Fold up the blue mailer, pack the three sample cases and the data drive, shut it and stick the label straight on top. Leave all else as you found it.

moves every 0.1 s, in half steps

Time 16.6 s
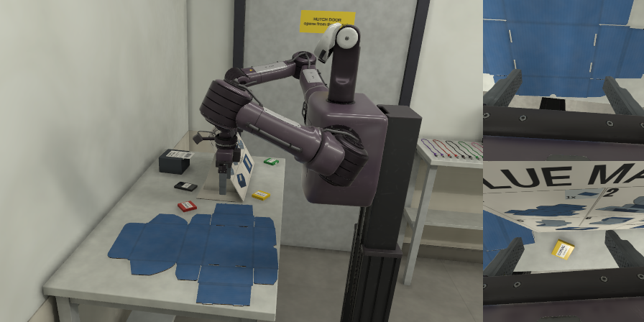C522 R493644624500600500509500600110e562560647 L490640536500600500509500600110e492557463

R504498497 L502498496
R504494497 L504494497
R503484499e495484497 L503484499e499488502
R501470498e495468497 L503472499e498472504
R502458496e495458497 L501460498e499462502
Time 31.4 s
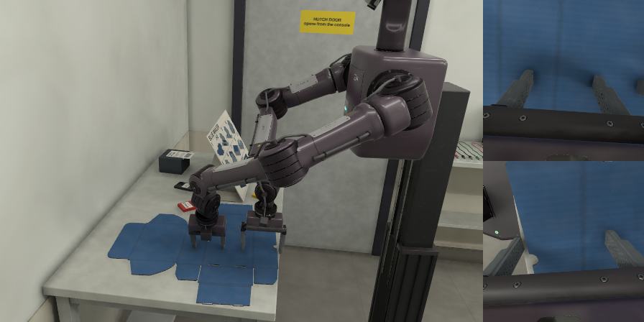C522 R520690521497600500400497504110e528585586 L478689523501594535600500496080e525587455

R479496501
R488490501
R489486499
R491482500e494486499
R491478500e493482501
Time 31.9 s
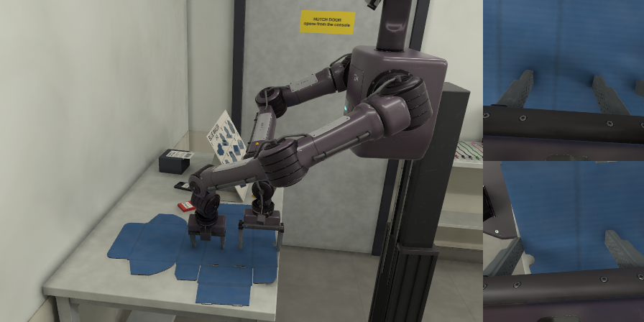C522 R519688521498600500400498504110e527584586 L478689523501594535600500496080e525587455

R488474501
R487470500
R484468501
R487478500
R493490501
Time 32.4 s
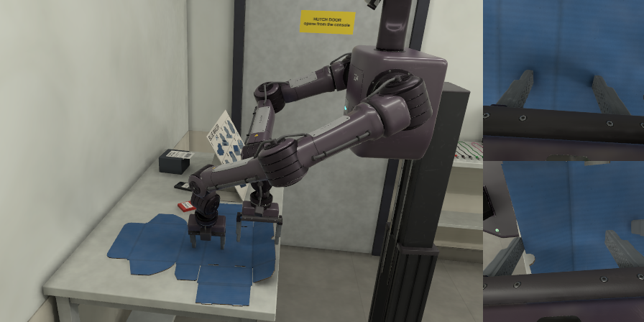C522 R517681521497600500400497504110e526580587 L478689523501594535600500496080e525587455

hold
hold
R513500506500502513500
R529504518500502522500
R528524542499500515500
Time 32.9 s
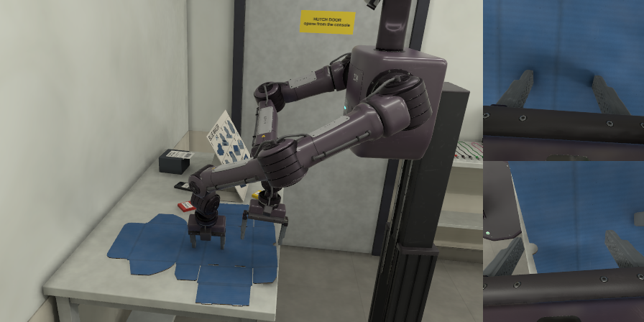C522 R521682524487599500401487504110e526581589 L478689523501594535600500496080e525587455

R514542562
R501532558
R491512542e501488529
R485500522e497488510
R481496507
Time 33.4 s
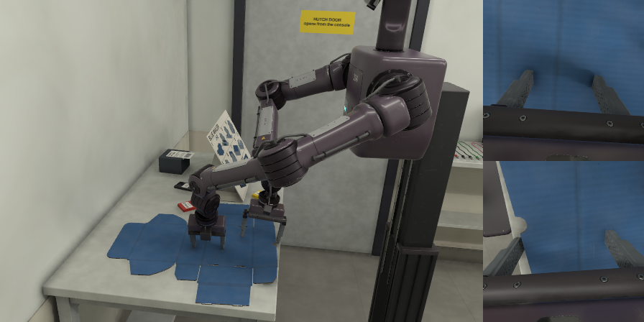C522 R519688535486599500401486504110e528581599 L478689523501594535600500496080e525587455

R487490500
R489480499502500501500
R487472500
R484470501
R478466500
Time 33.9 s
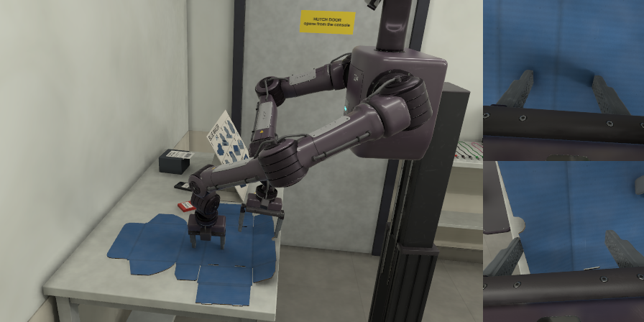C522 R517682535487599501401487504110e527578600 L478689523501594535600500496080e525587455

R473466500
R466466501
R462470501499502502486
R460478501
R460486501500500504473
